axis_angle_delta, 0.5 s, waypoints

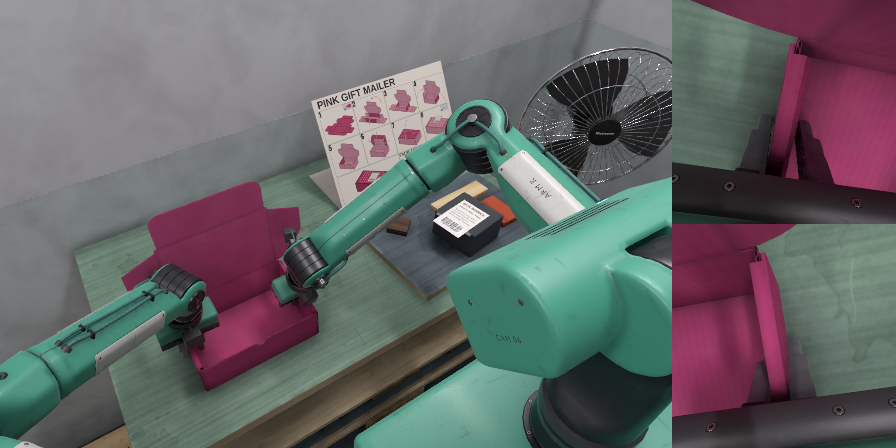R 626 -3 23, 39 0 -92, 0 -100 0, 9. L 622 232 29, 15 5 -99, 1 -100 -5, 23. Base. Camera 5 256 866, 63 -37 -68, -53 -85 -2

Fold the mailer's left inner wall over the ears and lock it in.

right position: 0.0 0.1 0.0; rotation: -0.19 -0.97 0.18 1.0; gripper: 0.0
left position: 0.0 0.9 -0.5; rotation: -0.89 -0.45 0.07 3.4; gripper: 0.6
base: 0.0 0.0 0.0
